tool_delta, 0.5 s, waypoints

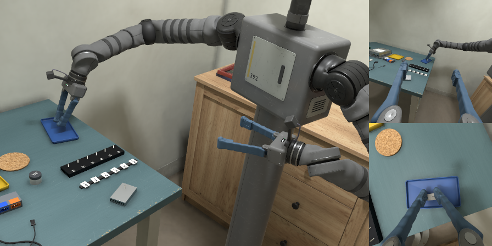R -362 792 1328, -31 92 -23, -58 1 82, 19. L 201 569 987, -84 7 53, 53 -4 85, 124. Camera 833, 6 49 87, 99 -12 0

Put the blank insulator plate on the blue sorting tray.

R497501517499501500499 L500500500
